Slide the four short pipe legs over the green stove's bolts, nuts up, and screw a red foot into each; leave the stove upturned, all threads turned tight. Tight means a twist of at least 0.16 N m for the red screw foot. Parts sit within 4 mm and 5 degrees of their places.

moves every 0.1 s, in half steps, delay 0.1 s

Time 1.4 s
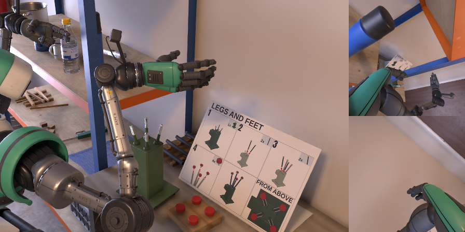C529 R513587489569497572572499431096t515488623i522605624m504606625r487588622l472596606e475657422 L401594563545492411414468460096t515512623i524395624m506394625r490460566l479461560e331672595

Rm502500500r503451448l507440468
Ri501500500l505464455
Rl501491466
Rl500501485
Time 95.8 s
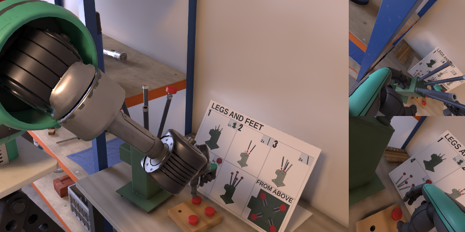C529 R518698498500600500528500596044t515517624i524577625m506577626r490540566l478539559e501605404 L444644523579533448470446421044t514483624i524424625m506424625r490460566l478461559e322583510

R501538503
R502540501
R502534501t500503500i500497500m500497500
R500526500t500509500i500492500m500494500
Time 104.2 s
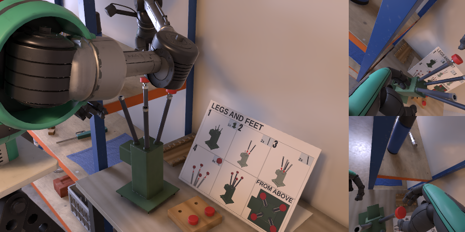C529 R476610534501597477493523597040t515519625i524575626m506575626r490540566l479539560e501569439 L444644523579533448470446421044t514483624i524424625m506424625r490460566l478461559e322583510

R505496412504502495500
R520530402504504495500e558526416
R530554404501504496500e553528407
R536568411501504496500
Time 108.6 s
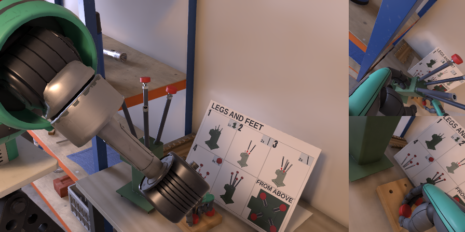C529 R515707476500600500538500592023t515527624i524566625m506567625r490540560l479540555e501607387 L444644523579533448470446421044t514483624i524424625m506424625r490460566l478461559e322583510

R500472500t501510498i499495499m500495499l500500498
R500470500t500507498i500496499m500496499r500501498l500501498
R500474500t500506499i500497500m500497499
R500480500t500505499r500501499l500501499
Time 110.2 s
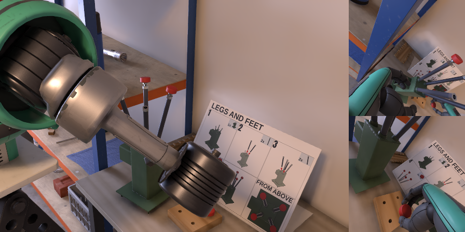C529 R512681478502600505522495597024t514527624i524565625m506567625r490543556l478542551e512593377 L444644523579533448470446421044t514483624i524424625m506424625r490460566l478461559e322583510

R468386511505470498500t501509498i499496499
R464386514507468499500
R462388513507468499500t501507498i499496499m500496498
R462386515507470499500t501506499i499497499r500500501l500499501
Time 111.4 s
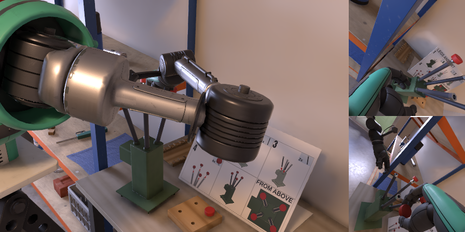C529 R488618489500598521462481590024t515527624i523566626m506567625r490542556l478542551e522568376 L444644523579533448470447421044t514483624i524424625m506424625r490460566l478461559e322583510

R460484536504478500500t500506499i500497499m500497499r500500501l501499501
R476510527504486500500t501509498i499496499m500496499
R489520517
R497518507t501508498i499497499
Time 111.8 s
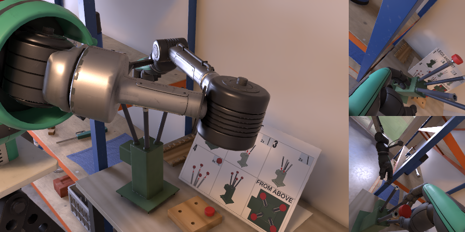C529 R481615495499597524450479584025t515526624i524566625m506567625r490543557l478541552e523569385 L444644523579533448470446421044t514483624i524424625m506424625r490460566l478461559e322583510

Rt501507498
Rm500496499
Rt501510498i499495499m500495499
Rt501514497i499493499m500493498
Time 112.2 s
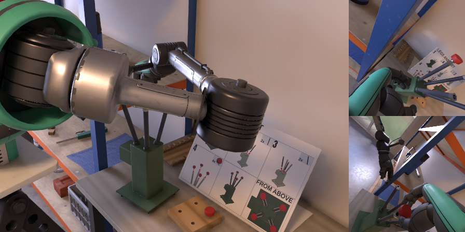C529 R481617496498597524450479584025t515526624i524566625m506567625r490543557l478541552e523570386 L444644523579533448470447421044t514483624i524424625m506424625r490460566l478461559e322583510

Rt501516496i499492498m500492497r499500499
R498504499t501514496i499493498m500493497l500501499
R498508499502498501500t500510497i499495498m500495498
R498514499t500508498i499496499m500496499r500501499
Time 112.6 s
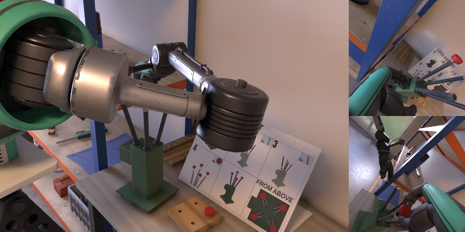C529 R480618496498597524450478584024t515527624i524565625m506567625r490543556l478542551e522570386 L444644523579533448470446421044t514483624i524424625m506424625r490460566l478461559e322583510

R500516500503500499500i499497499
R499514502t501512498i499495499m500495498
R499512502m500494498
R501508503
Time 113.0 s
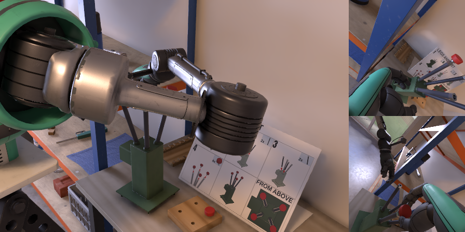C529 R480621496499597525449477583024t515527624i524566625m507567625r490543556l478542551e522572386 L444644523579533448470447421044t514483624i524424625m506424625r490460566l478461559e322583510

R501506503t501510497m500495498
R499504502t501507498i499496499m500496499
Rt500505499i500497499m500497499r500499501l501499501
Rt501507499m500496499r500499502
Rt501511498i499495499m500495499r500500501
Rt501513497m500494498
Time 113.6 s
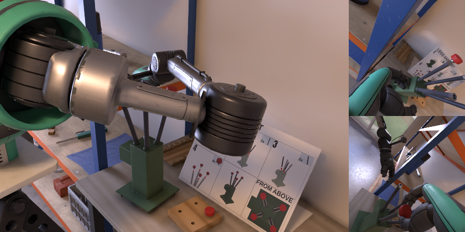C529 R480621496499597526449477583024t515527624i524566625m507567626r490543557l479541552e522572386 L444644523579533448470447421044t514483624i524424625m506424625r490460566l478461559e322583510

Rt500506499i499497499m500497499
Rt500499500i501500500m500499500
Rt500498500i500501500m500501500
Rt500498500i500502500m500502500
Rt500498500i500503500m500503500
Rt500497500i500503500m500503500
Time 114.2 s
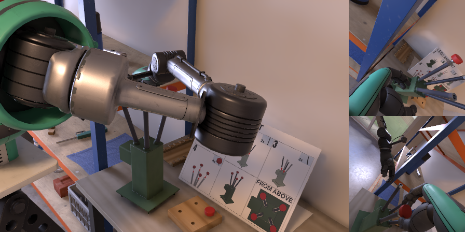C529 R480622496499597525449477583029t515524624i524567625m507569625r490543557l479541552e522572386 L444644523579533448470447421044t514483624i524424625m506424625r490460566l478461559e322583510

Rt500496500i500504500m500504500
Rt500498500r500499502l500499502
Ri500502500r500498504l500499504
Ri500501500r500500504l500499503
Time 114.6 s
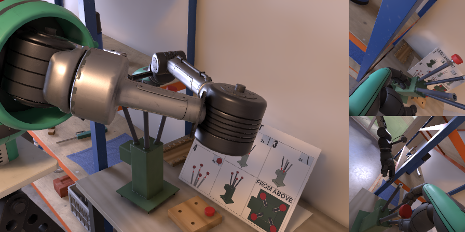C529 R480622496499597525449477583036t514521624i524572625m507573626r490542558l478540553e522572386 L444644523579533448470447421044t514483624i524424625m506424625r490460566l478461559e322583510

R500498500i500501500r500499505
R501496498r500499505l500500502
R501490496i500501500
R500480494
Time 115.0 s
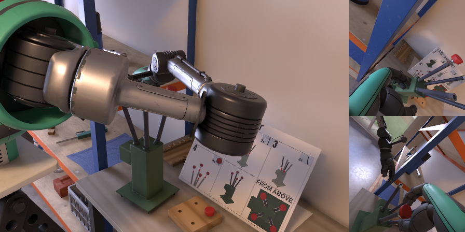C529 R480621496499597525449477583037t514521624i524573625m507573626r490540565l478540556e522572386 L444644523579533448470446421044t514483624i524424625m506424625r490460566l478461559e322583510

R503462493l500500502
R507444488
R520446487497504501500t501497500i500503500m500503500e506470481
R538464487497510503500l501500501
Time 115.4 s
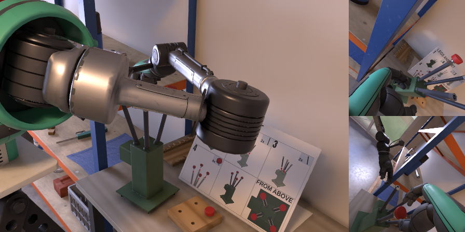C529 R482613494499597526450477583037t515521624i524573625m507573626r490540566l478540558e523568383 L444644523579533448470446421044t514483624i524424625m506424625r490460566l478461559e322583510

R554504489493520506500t500497500
R564546491490528509500
R567578495488534508500l500499501
R564590496486538507500
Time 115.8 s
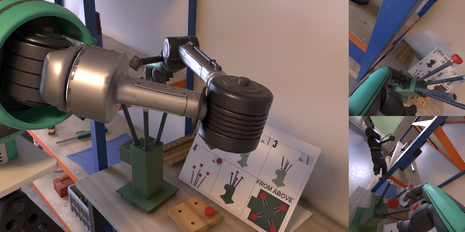C529 R491614493498598522461479590043t515518624i524576625m507576626r490540566l479540559e523567380 L444644523579533448470447421044t514483624i524424625m506424625r490460566l478461559e322583510

R562596497486538507500
R558600495489538506500
R556602495490540504500
R554604494490540503500e492532514
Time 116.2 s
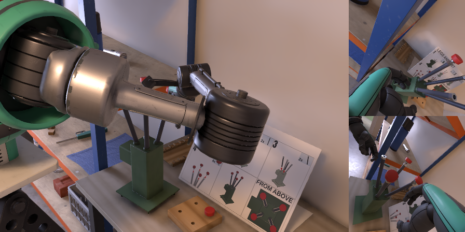C529 R503633491497599513486487598044t515517624i524576625m507576626r490540566l478539560e521572380 L444644523579533448470446421044t514483624i524424625m506424625r490460566l478461559e322583510

R553606496490540503500
R552608495491540501500
R548608493491540501500
R546608493494540500500
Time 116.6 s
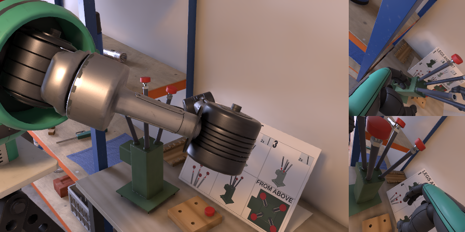C529 R515657490497600505518495598044t515517624i524576625m507576626r490540566l478539560e518583384 L444644523579533448470447421044t514483624i524424625m506424625r490460566l478461559e322583510

R544610492494540498500
R540612492494540498500
R534610490494540498500
R530604490497538497500
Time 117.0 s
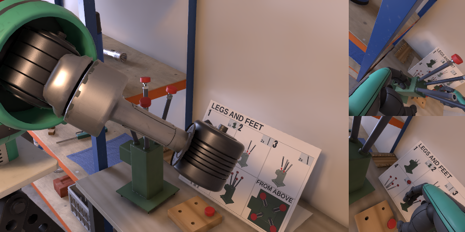C529 R524680488498600501544500590044t515517624i524576625m507576626r490540566l478539560e512595390 L444644523579533448470447421044t514483624i524424625m506424625r490460566l478461559e322583510

R523588492499532497500e460548529
R514564493499522497500e471532525
R506536496499514497500e481518516
R503516499
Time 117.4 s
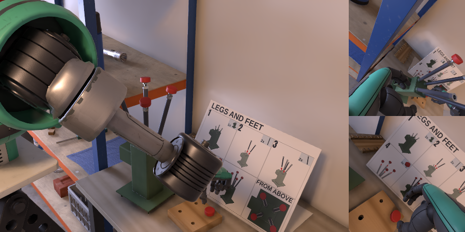C529 R528696486499600499560501580044t515517624i524576625m507576626r490540566l478539560e505602395 L444644523579533448470446421044t514483624i524424625m506424625r490460566l478461559e322583510

R500504500501502498500
hold
hold
R502506501
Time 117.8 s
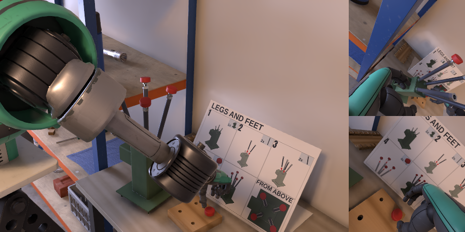C529 R528697486500600500562500579044t515517624i524576625m507576626r490540566l478539560e505603395 L444644523579533448470446421044t514483624i524424625m506424625r490460566l478461559e322583510

R502516501
R500530500
R498540499
R501540498
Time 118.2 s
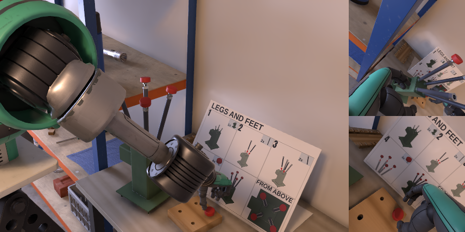C529 R528701486500600500562501579044t515517624i524576625m507576626r490540566l478539560e502605398 L444644523579533448470447421044t514483624i524424625m506424625r490460566l478461559e322583510

R500534500501500498500t500503500i500497500m500497500
R500524500t500505500i500495500m500494500
R500516500t500505500i500495500
Rt500505500i500495500m500494500
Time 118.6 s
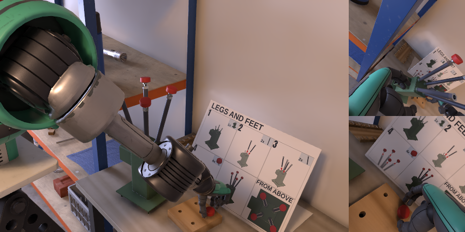C529 R528708486500600500562500579036t515521624i524572625m507572626r490540566l478539560e499607401 L444644523579533448470446421044t514483624i524424625m506424625r490460566l478461559e322583510

R500502500500502500500t500504500i500495500m500495500
Rt500504500i500496500
R500500500500502500500t500504499m500497499l501500499
R500498500500502500500t501516496i499493498m499492497r500500498l501501498
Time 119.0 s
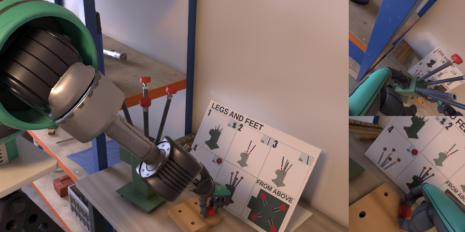C529 R528708486500600500562500578027t515525625i524567625m507567626r490540566l478539560e499607401 L444644523579533448470446421044t514483624i524424625m506424625r490460566l478461559e322583510

R500498500500504500500t502525492i498489496m499488495r500500497l501500497
R500496500t502522493r500500497l501500497
R500492500m500488496r500500497
R500486500t502520494i499490498r500500497l500500497
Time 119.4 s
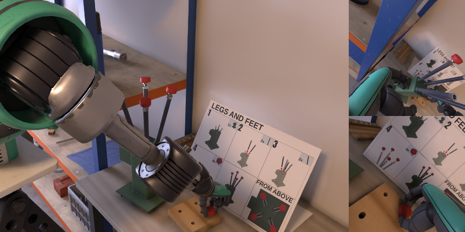C529 R528708486500600500564500577023t515527624i523566625m506566625r490540563l479539557e499607401 L444644523579533448470446421044t514483624i524424625m506424625r490460566l478461559e322583510

R500480500t501518495i499491498m500489496r500500497
R500474500t501517495m500490496r500500497l500500498
R500470500t501514496i499494498m500492497r500501497l500501498
R500472500t500511498i499495499m500493498
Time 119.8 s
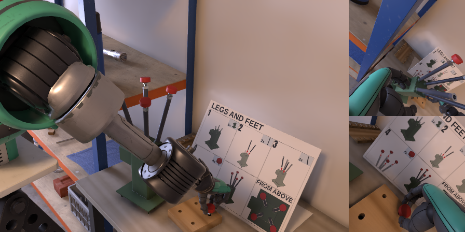C529 R528704486500600500564500577024t515527624i524566625m506566625r490540559l479539554e501606398 L444644523579533448470446421044t514483624i524424625m506424625r490460566l478461559e322583510

R500478500t500509498i499496499m500494498r500501498l500501498
Rt500509498m500495498
Rt500508498i499497499r499501499l500501499
R500500500t500507499m500496499r499502499
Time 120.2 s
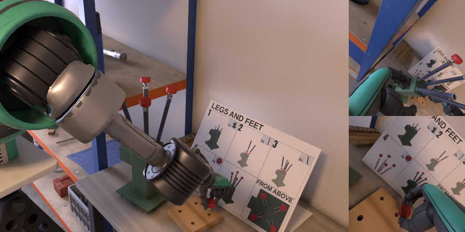C529 R528700486500600500564500577025t515526624i524566625m507566625r490541557l478541551e502605396 L444644523579533448470447421044t514483624i524424625m506424625r490460566l478461559e322583510

Ri500498500
Rt500509498i500497499m499495498r500501500
R500490500500498500500 L500498500501500498500
R501476498t500507498i499497499m500496498e517486490 L497498501500498494500
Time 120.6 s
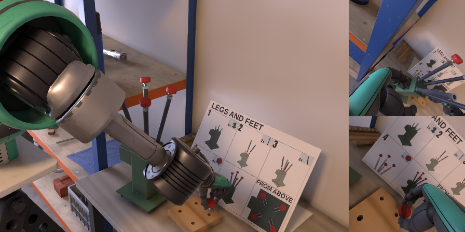C529 R528700486500600500564500577025t515526625i524566625m506566626r490543556l478541551e502605396 L444644523579533448470446421044t514483624i524424625m506424625r490460566l478461559e322583510

R499450497498494499500e528474479 L493496501502494484500
R498424495497490497500t501510497i499496499m500494498e537464467 L489494500503490475500
R494402498495484496500t501515496i499494498m500492497e540454464 L487490499505488467500
R487394499493476495500t501518495i499492498m500490497e541448467 L486488498504488463500
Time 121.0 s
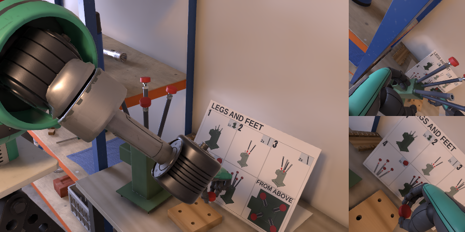C529 R528689485502600499560500580025t515526624i524566625m506566625r490543556l478541551e509598390 L443642524584524452467452419044t514483624i524424625m506424625r490460566l478461559e320582509

R479390504492470493500t501520494i499491498m500489496e538444474 L487486499505486461500
R471392508490464492500t502521494i499491498 L491488496502484462500
R463392511490460492500t502520494r500500499l500501500 L497490490502480464500
R456394512490460494500t502518495i499492498m499490496 L505492487499478465500
